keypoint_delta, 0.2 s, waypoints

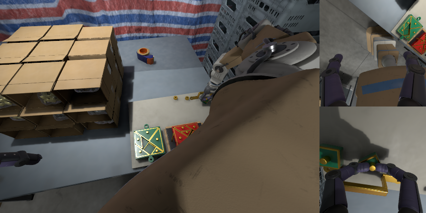R 310 691 515, 0 100 0, -94 0 -34, 8, tips 0 -13 129, 0 11 129. L -265 227 -9, 0 100 0, 67 0 74, 126, tips 0 75 146, 0 -74 147. Base. Head -48 56. Camera 730, 0 83 56, 100 0 0

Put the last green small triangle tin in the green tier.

R500480500492500497508500503t500506498i500491496 L500500500501500501501501501 B500500500 E504499
